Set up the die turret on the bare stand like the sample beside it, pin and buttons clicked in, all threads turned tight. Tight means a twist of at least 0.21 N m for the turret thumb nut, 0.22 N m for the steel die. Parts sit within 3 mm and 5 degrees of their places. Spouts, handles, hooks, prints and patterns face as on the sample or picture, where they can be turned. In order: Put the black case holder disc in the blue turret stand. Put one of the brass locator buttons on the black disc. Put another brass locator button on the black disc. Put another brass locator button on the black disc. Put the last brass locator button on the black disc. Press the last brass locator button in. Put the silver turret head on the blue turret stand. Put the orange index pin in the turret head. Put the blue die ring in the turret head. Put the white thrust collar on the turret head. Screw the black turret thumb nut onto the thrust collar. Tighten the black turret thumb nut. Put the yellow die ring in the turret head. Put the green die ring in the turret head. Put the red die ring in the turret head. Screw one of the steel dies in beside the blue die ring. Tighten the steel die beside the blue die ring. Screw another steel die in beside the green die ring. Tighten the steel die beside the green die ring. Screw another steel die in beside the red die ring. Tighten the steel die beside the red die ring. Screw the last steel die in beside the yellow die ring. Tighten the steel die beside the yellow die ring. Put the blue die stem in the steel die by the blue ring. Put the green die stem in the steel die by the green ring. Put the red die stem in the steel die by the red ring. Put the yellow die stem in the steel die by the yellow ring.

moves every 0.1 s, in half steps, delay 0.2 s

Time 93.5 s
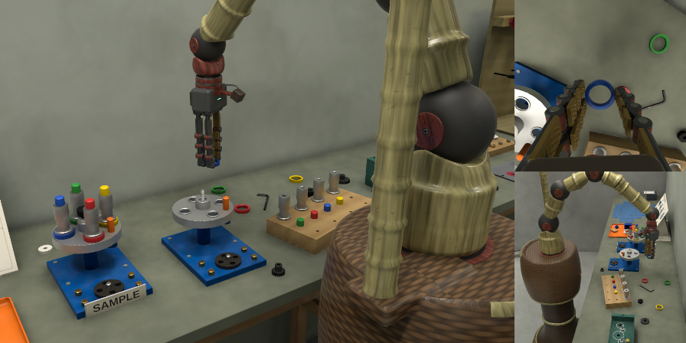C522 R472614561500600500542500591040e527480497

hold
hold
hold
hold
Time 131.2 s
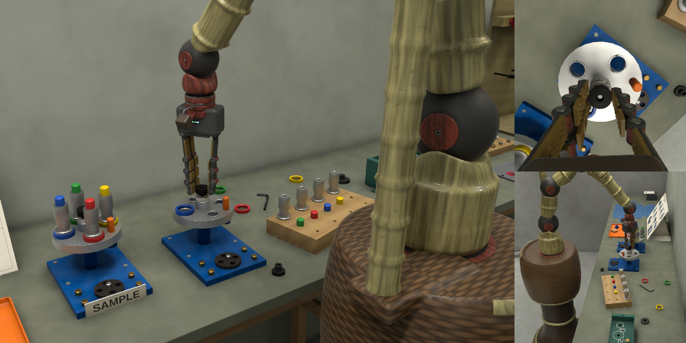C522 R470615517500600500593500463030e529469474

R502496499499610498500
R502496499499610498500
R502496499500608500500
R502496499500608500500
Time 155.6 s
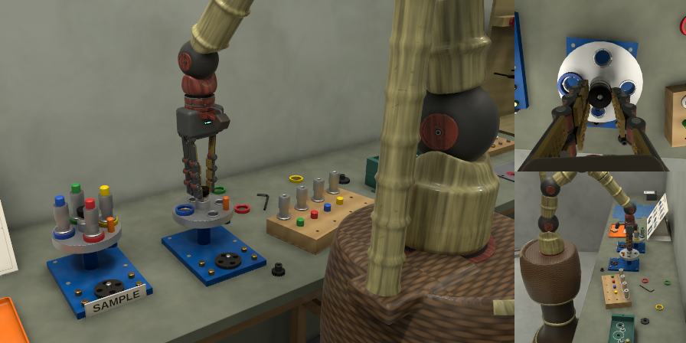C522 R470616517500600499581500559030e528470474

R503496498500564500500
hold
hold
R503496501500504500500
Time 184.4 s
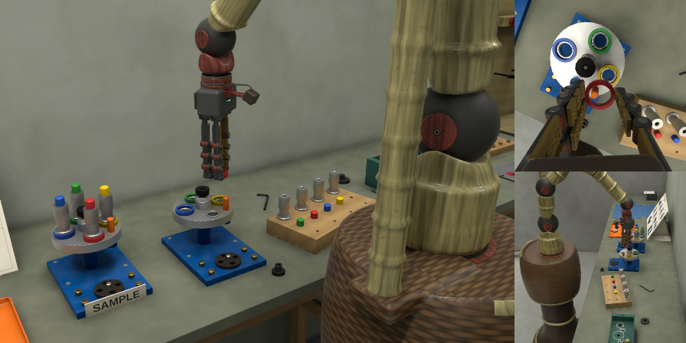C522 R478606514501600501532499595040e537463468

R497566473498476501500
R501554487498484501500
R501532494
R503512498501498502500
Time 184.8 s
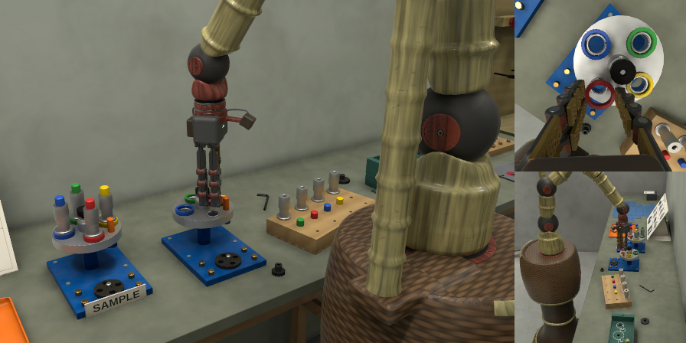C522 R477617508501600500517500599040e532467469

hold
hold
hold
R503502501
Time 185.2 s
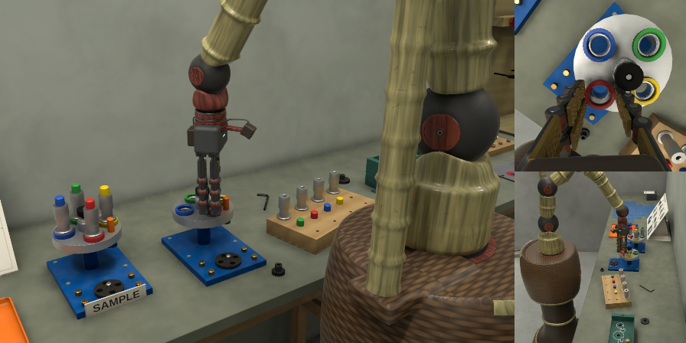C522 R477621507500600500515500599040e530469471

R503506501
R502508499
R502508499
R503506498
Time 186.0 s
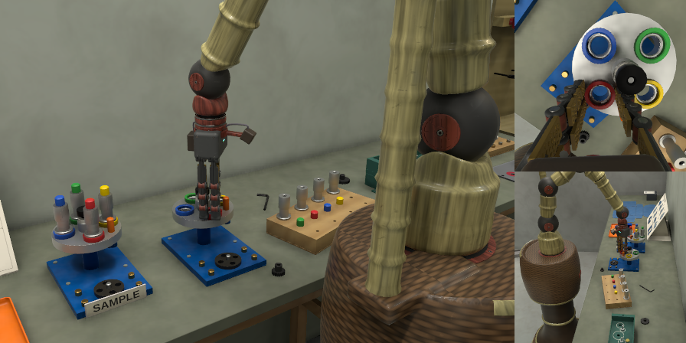C522 R477623507500600500515500599040e529470472

R502498499500500500510
hold
hold
hold
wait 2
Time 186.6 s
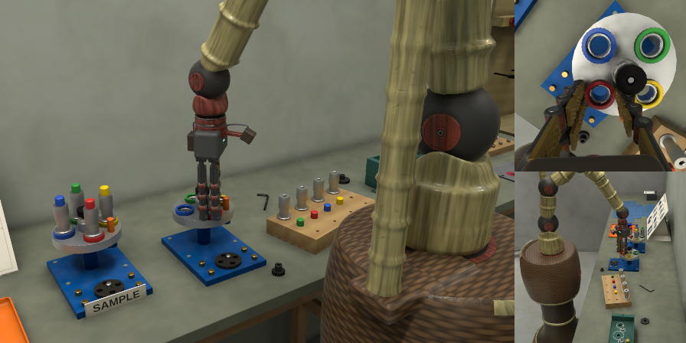C522 R477623507500600500515500599044e529470472

R504494500
R504486500
R504476500500496500500
R509462504500486500500
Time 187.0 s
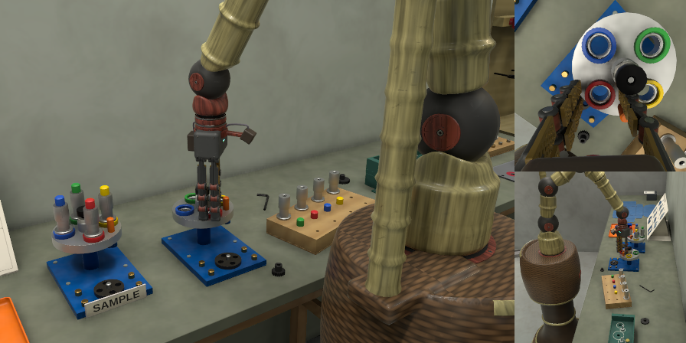C522 R477623507500600500515500599050e529470471

R516452511500474500500
R530452521498466501500
R545462531498464501500
R561476540500466500500
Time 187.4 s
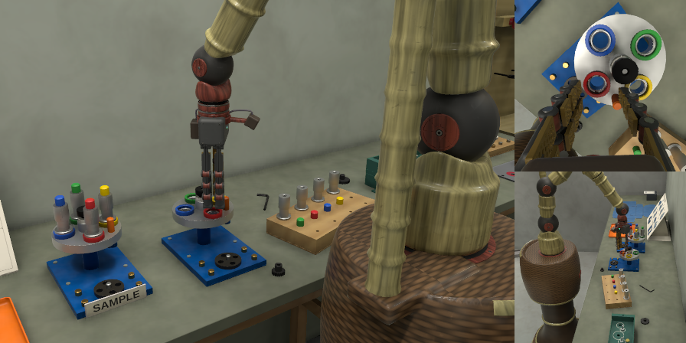C522 R479615509500600500502500600050e533466469

R569484549502466499500
R576490554502466499500
R580496556501466497500
R582504555502466499500
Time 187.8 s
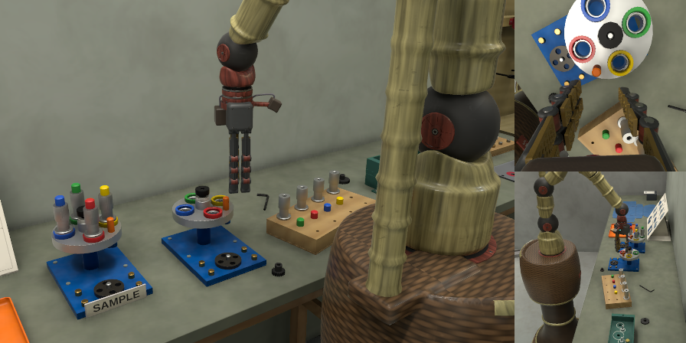C522 R491611518500600500476500597050e541463470

R579508554500464500500
R571514550502464499500
R563520543502466499500
R548530531502466499500
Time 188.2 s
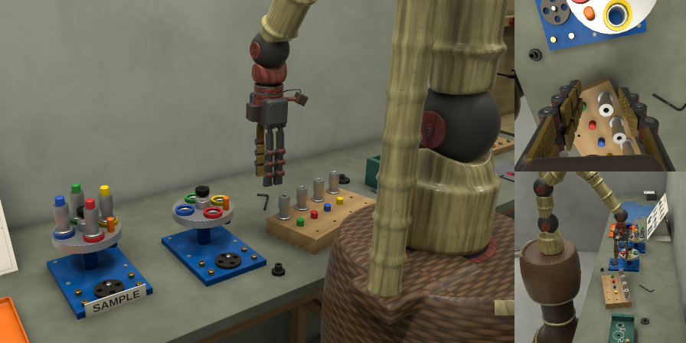C522 R509613531499600499449500586050e549463477

R534534524502466499500
R519530512501474497500
R508522505502486499500
R503512498502494499500
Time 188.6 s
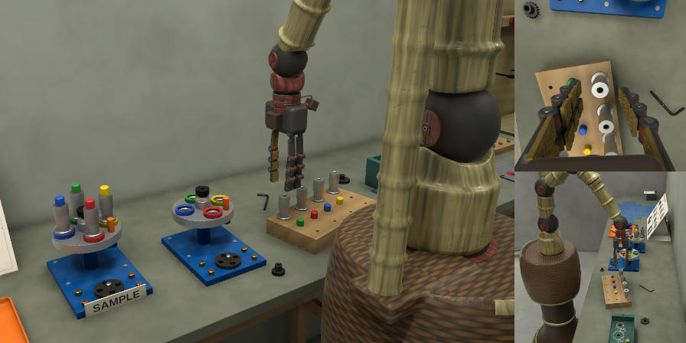C522 R517620536500600499431501572050e549467483

hold
hold
hold
R502506499500500500488
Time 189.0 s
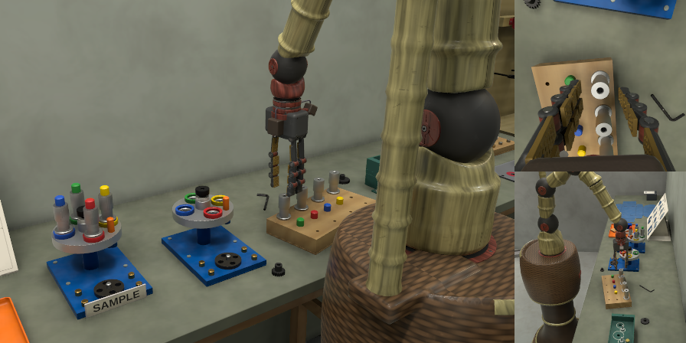C522 R517621536500600500429501570050e549467484

R503514501
R503524501
R503526501
R502524499
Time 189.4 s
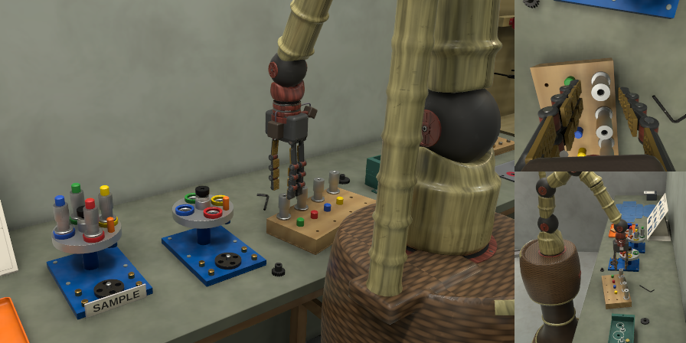C522 R517625536501600499429501570047e548469486

R502516499
R502508499
hold
hold
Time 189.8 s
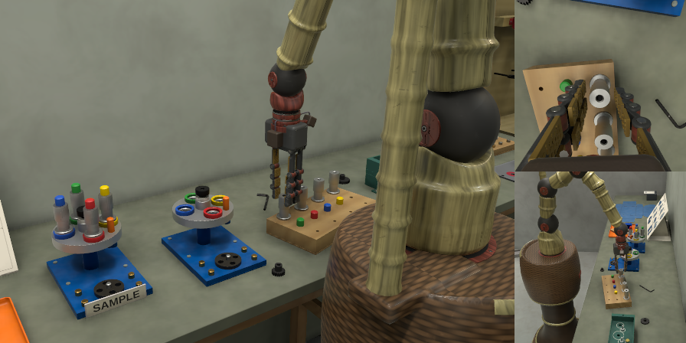C522 R517629536501600500429501570038e546471488

hold
R502496499500500500462
hold
hold
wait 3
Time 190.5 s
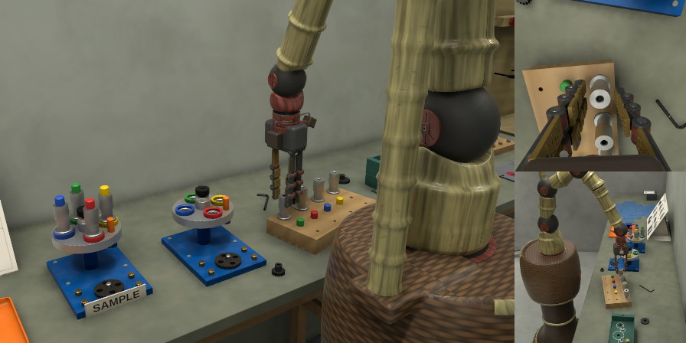C522 R517629536501600500429501570035e546472488

hold
hold
hold
hold
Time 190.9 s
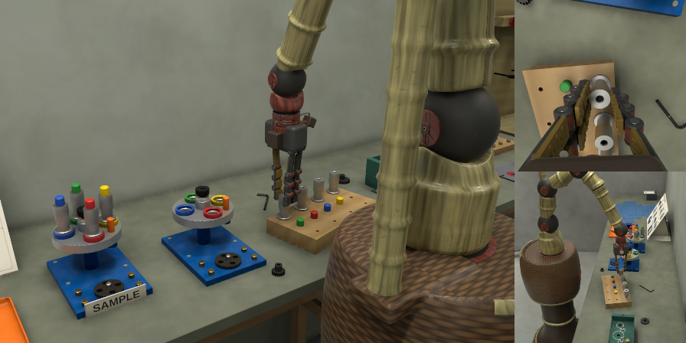C522 R517629536501600500429501570027e546472488

R502490499
R502478499
R502462499
R502446499
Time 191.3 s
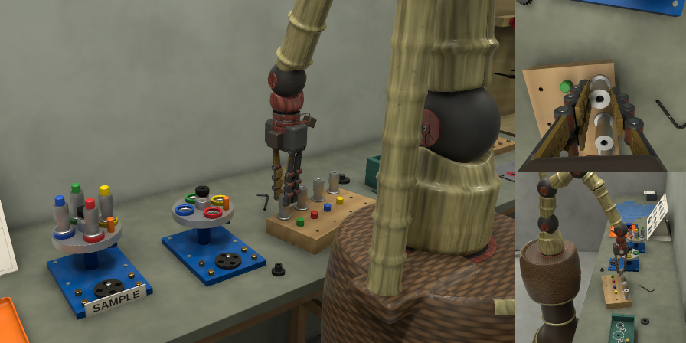C522 R517628536501600500429501570026e547471487

R499430498501494502500
R492420495500480500500
R478418488500468500500
R459418481500464500500
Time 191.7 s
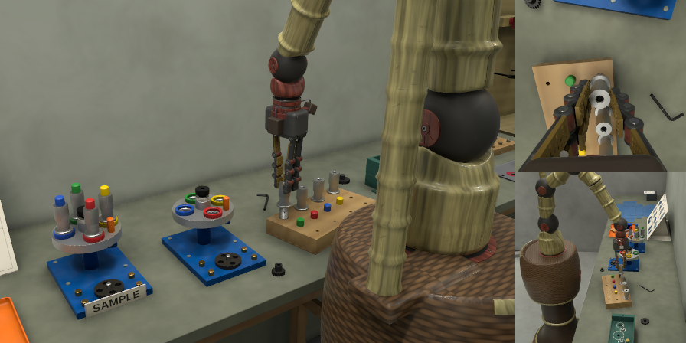C522 R517619536500600500428500569026e550466482

R441422473500462500500
R425428464498462501500
R413436460498462501500
R410446458498462501500
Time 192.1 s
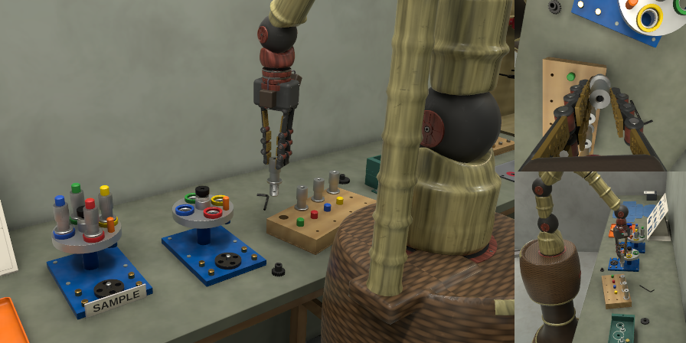C522 R509602532501600501413500549026e552459472

R406452455498464501500
R403458455498464501500
R403464455499462503500
R406474455499462503500
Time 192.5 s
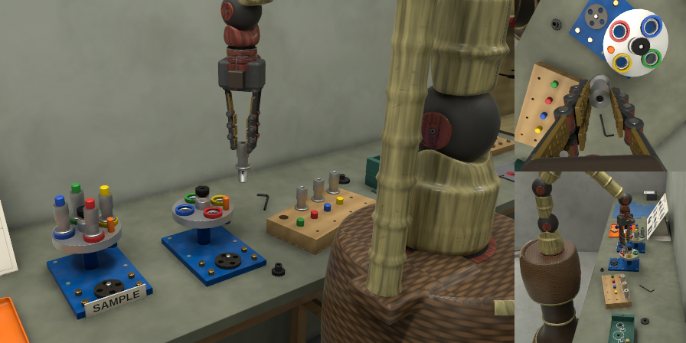C522 R487590522501600500402501521026e547457465

R415492459499462503500
R428512465498460501500
R448538474498462501500
R466560484499464503500
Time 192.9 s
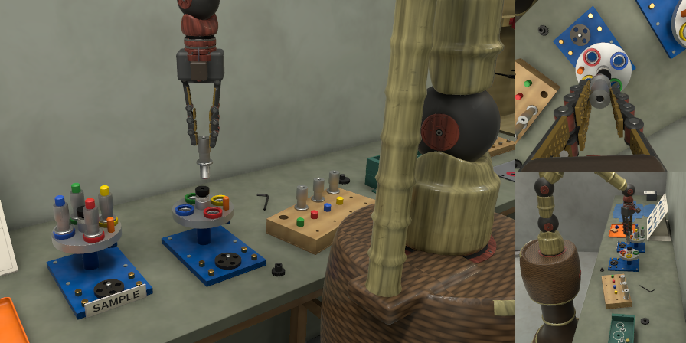C522 R468587513501600500400501493026e538459464

R483564492499472503500
R495546496501484502500
R502524499500494500500
R503508498500498500500
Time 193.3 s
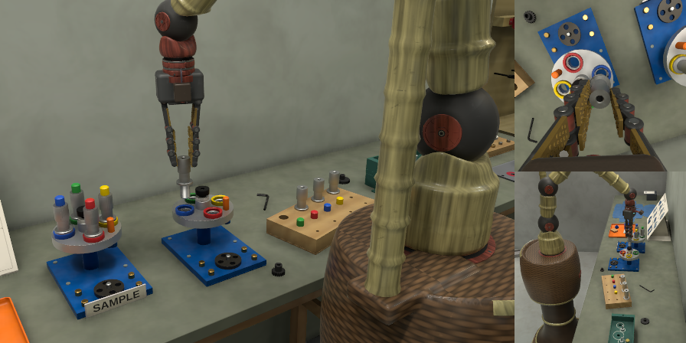C522 R461599510501600500405500470026e530464467

hold
hold
hold
R503500498
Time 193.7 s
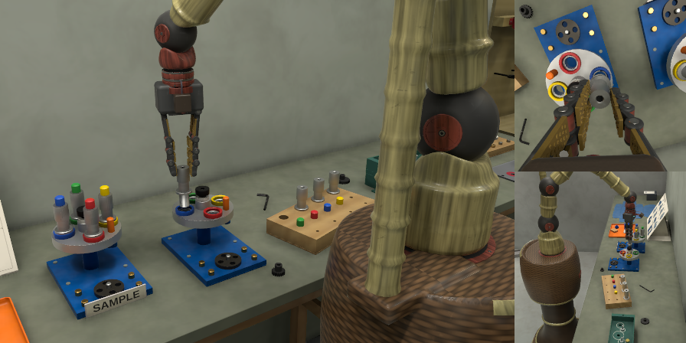C522 R461601510501600500405501468026e530465468

R503504498
R504506500
R504506500
R504508500
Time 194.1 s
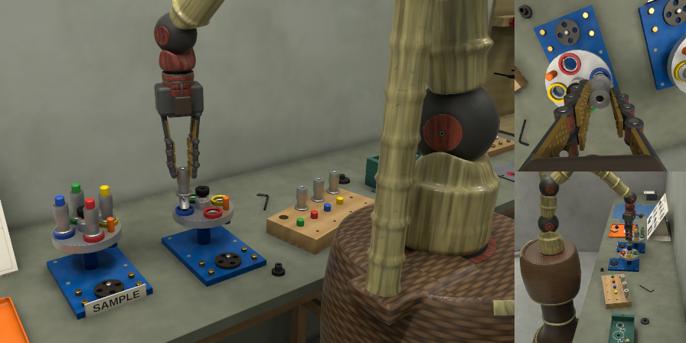C522 R461603510501600500405501468026e529465468

R503512498
R502520499
R503526498
R504522500
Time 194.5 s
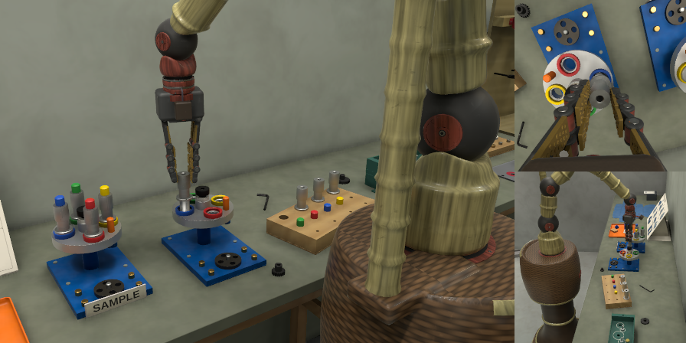C522 R461606510501600500405501468026e527467469

R503510501
hold
R503500498
hold
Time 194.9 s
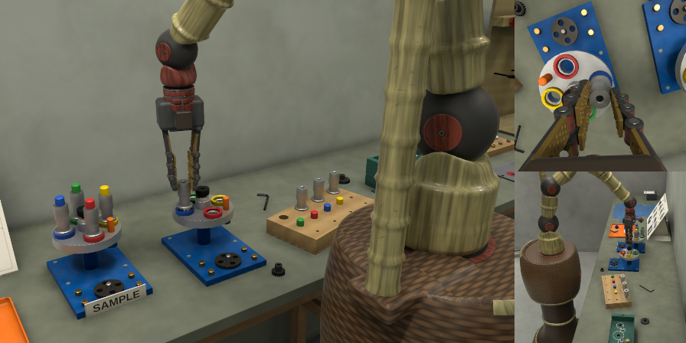C522 R461610510501600500405501468026e526468470

hold
R503500498500542500500
R503500498501586502500
R503500498501606502500
R503500498500606500500
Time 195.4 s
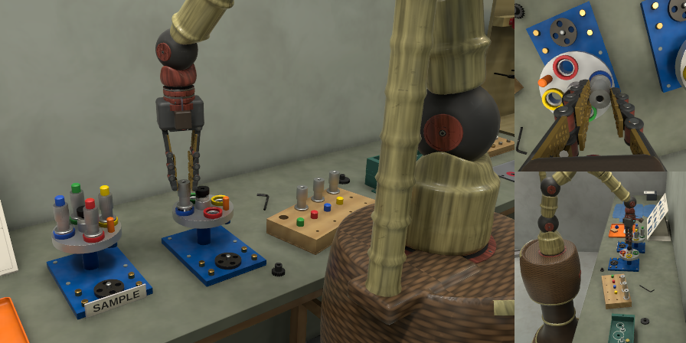C522 R461610510501600500402501479026e526468470

R503500498498606501500
R503500498498608501500
R503498498500608500500
R505498497501608502500
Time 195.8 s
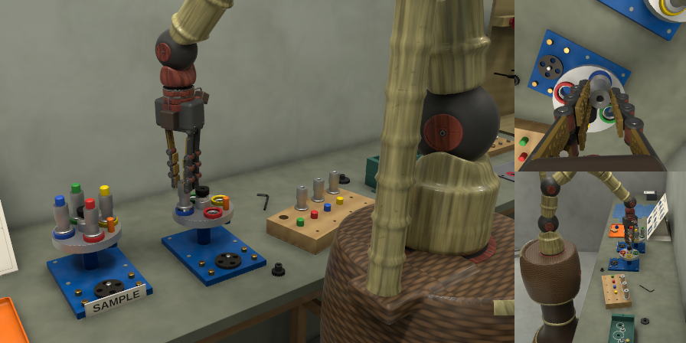C522 R461610510501600500420500560026e526468470

R505498497501608502500
R505498497500608500500
R505498497500608500500
R505498497500606500500
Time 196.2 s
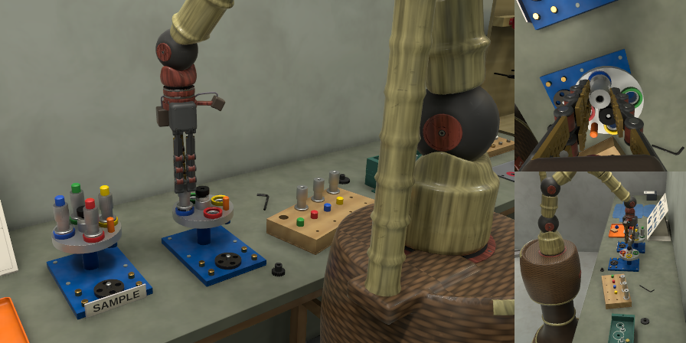C522 R461610510500600500486500599026e526468470

R505498497500606500500
R505498497500608500500
R504498495500608500500
R504498495500608500500
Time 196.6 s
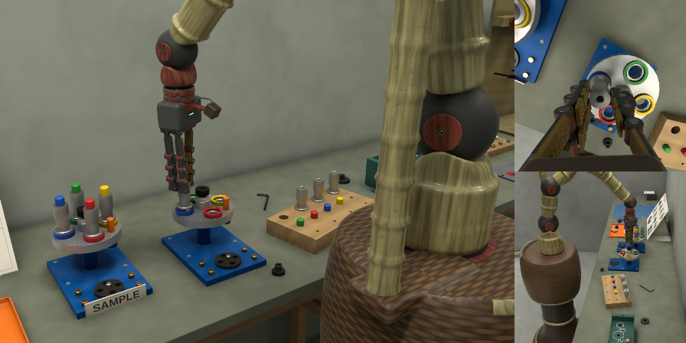C522 R461610510501600500559500581026e526468470

R504498495500608500500
R504498495500608500500
R504498495500606500500
R502498496500606500500
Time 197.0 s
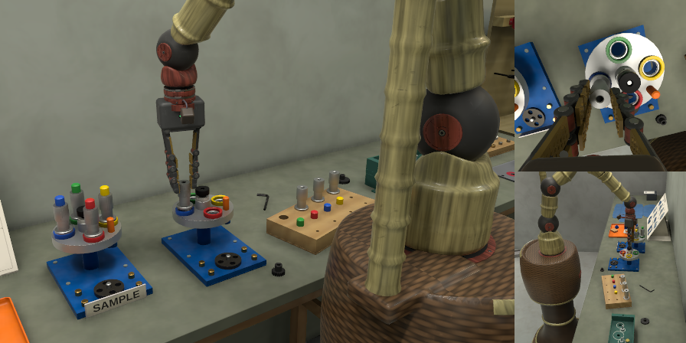C522 R461610510500600500597500525026e526468470

R502498496500608500500
R502498496500608500500
R502496496500608500500
R502496496500608500500
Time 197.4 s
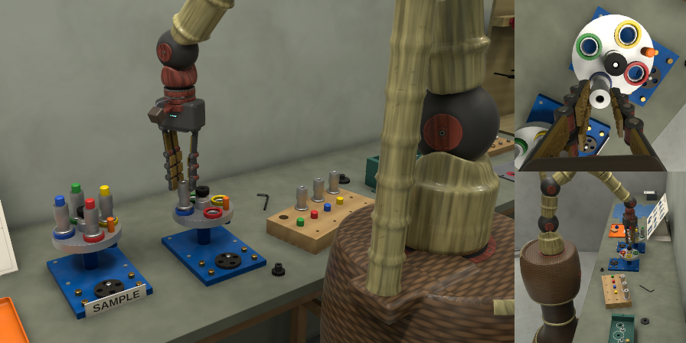C522 R461610510500600500582500442026e526468470

R502496496500606500500
R501496497501606502500
R501496497501608502500
R501496497501600502500
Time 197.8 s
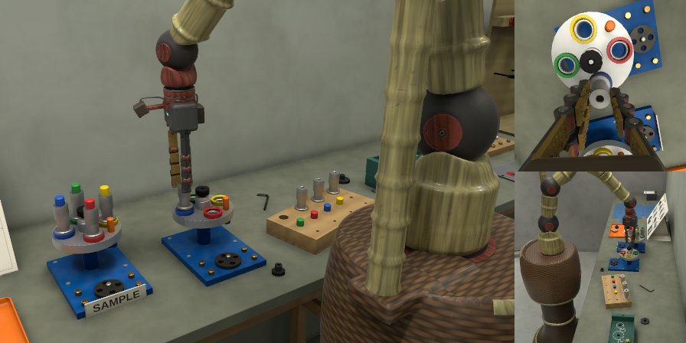C522 R461610510501600500518500402026e526468470

R501496497501564502500
R502496499501526502500
hold
hold
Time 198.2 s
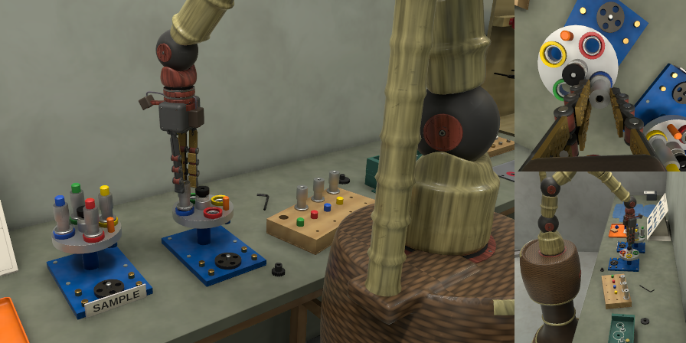C522 R461610510501600500464500407026e526468470

R502498499500500500510
hold
hold
hold
R503496498
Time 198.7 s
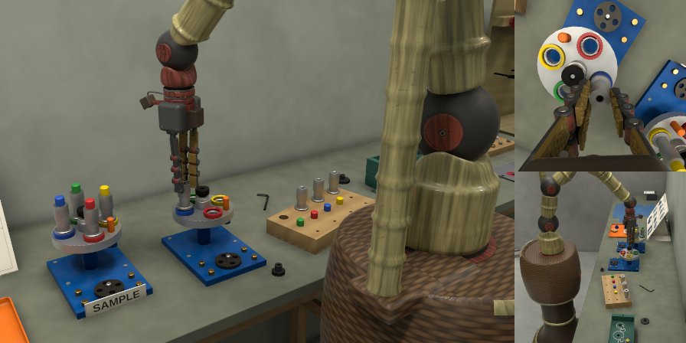C522 R461610510501600500461500408029e526469470

hold
R504496500500492500500
R503496501500456500500
R503496501498416501500
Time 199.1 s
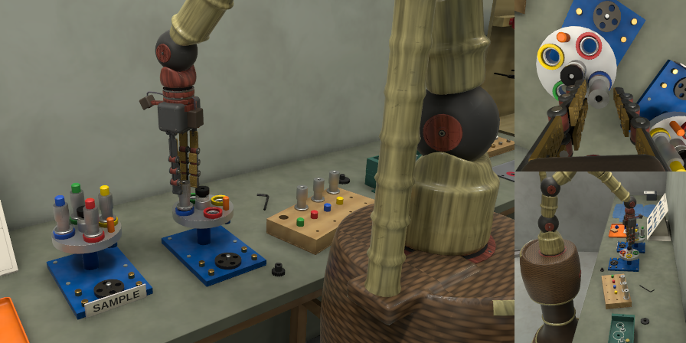C522 R461610510501600500462500408036e526468470

R503496498498396501500
R503496498500392500500
R503496498500392500500
R503496501500392500500
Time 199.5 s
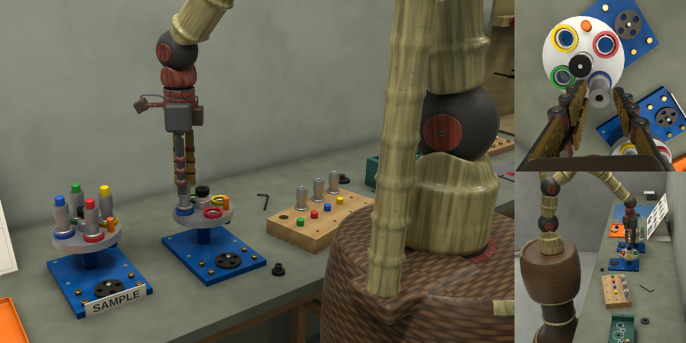C522 R461610510500600499521499402036e526468470

R503498501500392500500
R503498501500392500500
R504496500500392500500
R504496500498390501500
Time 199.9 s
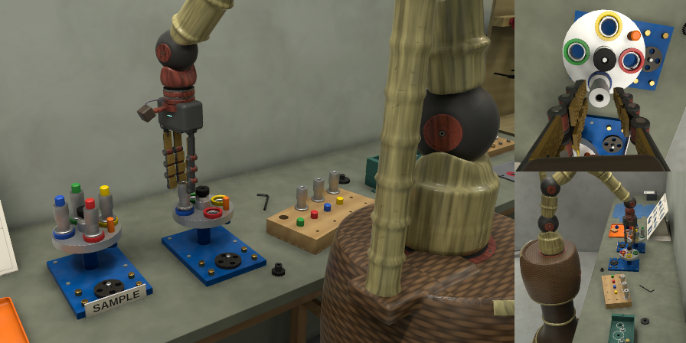C522 R461610510501600500584499446036e526468470

R504496500498390501500
R503496501500392500500
R503496501500392500500
R502496499500392500500
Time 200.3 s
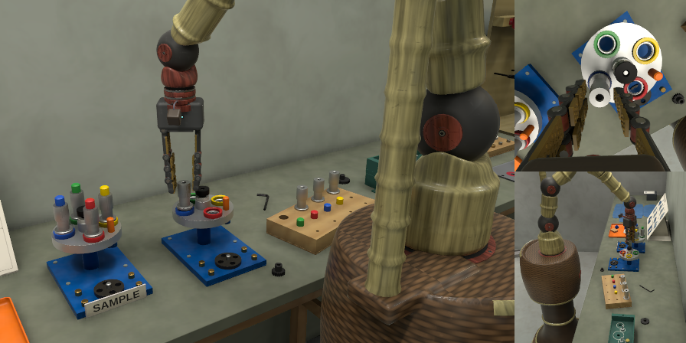C522 R461610510500600499599500513036e526468470

R502498499500392500500
R503496501500392500500
R503496501500392500500
R503496501500392500500
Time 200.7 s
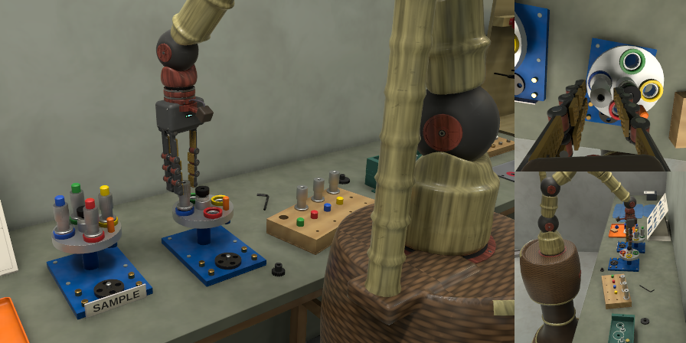C522 R461610510500600500552500585036e526468470

R502498499500390500500
R502496499500390500500
R502496499500392500500
R504496500500392500500
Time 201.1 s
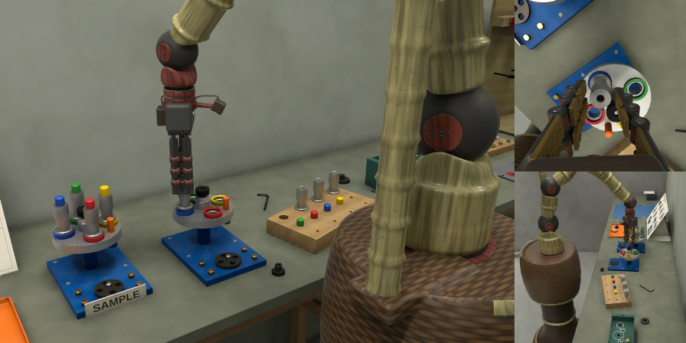C522 R461610510501600500485500599036e526468470

R504498500500392500500
R502496499500392500500
R502496499500392500500
R502496499500392500500
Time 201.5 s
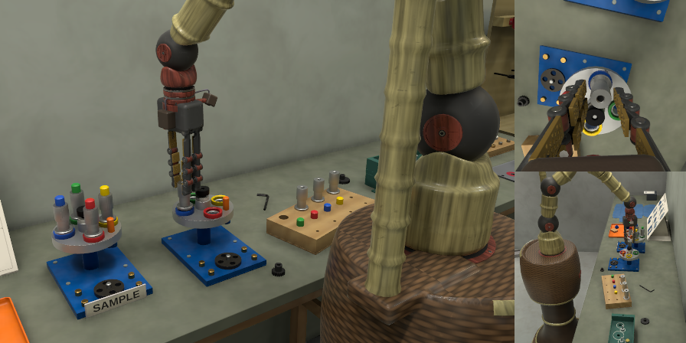C522 R461610510501600500414501550036e526468470

R503498498498392501500
R503496498498392501500
R503496501500392500500
R503496501500398500500
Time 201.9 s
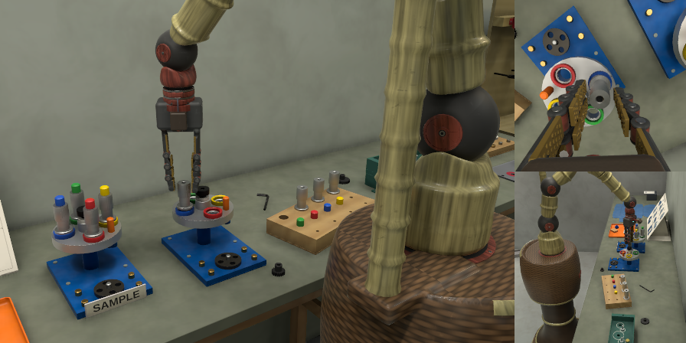C522 R461610510500600500401500483036e526468470

R502496499500434500500
hold
hold
hold
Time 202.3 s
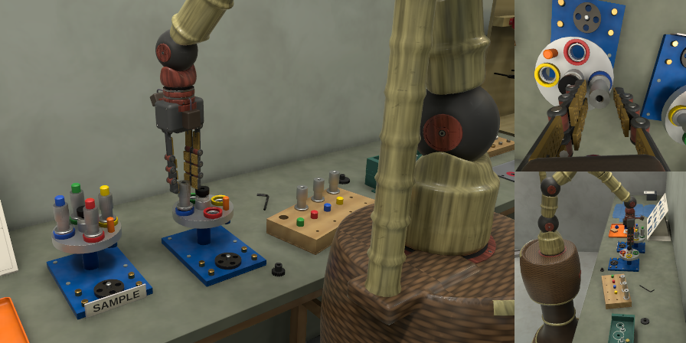C522 R461610510501600500433500425036e526468470

R504498500500500500464
hold
hold
hold
hold
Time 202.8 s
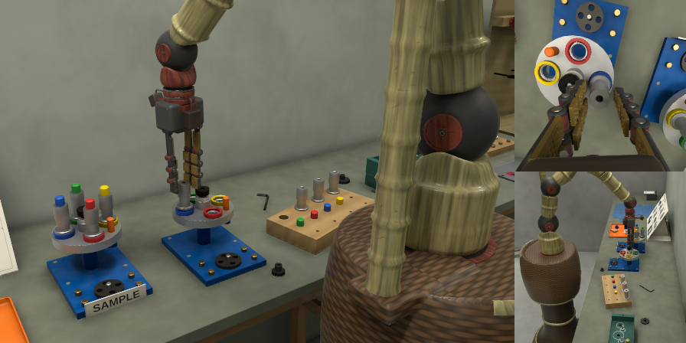C522 R461610510501600500435500424034e526468470

hold
hold
hold
R502496499501524502500
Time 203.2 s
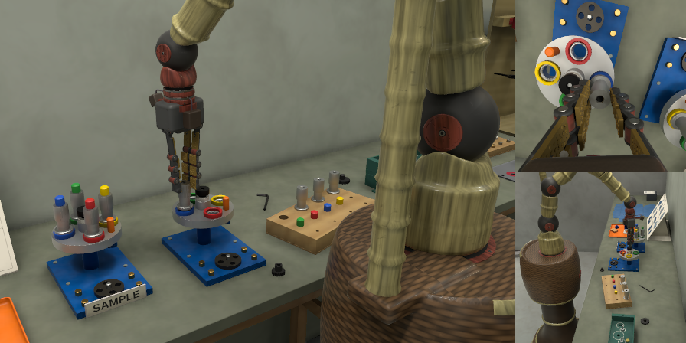C522 R461610510501600500434500424026e526468470

R502496499501566502500
R502496499500596500500
R502496499500608500500
R502496499501610502500
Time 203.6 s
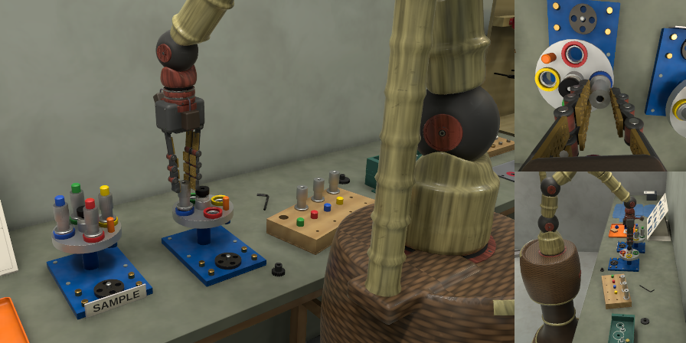C522 R461610510500600500415500448026e526468470

R502496499501608502500
R503496498500608500500
R504496500500608500500
R504496500501608502500
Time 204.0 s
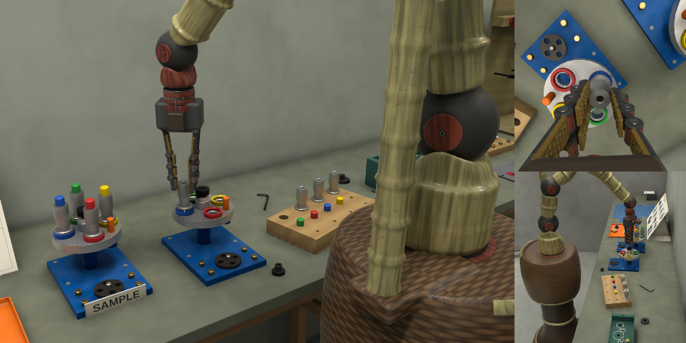C522 R461610510501600500403501524026e526469470

R504496500501610502500
R503496498501610502500
R503496498500608500500
R503496498500608500500
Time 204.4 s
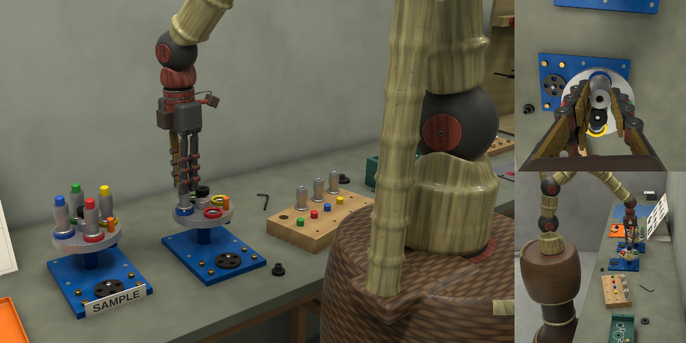C522 R461610510501600500441500581026e526468470

R505496497501610502500
R505496497501610502500
R505496497500608500500
R505496497500608500500
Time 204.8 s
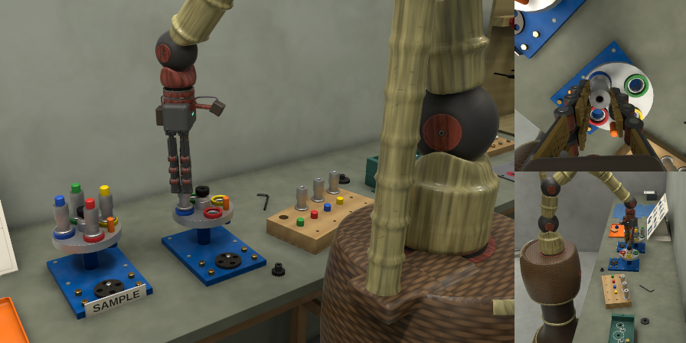C522 R461610510501600500517500599026e526469470

R505496497500608500500
R505496497500608500500
R504496495500610500500
R502496496500610500500
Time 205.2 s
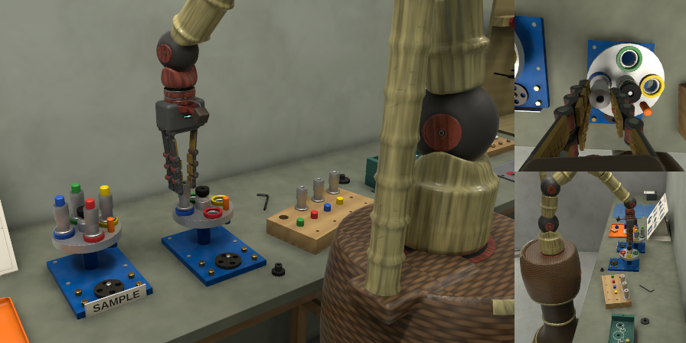C522 R461610510500600500587500549026e526468470

R502496496500608500500
R502496496500608500500
R502496496500608500500
R502496496498610501500
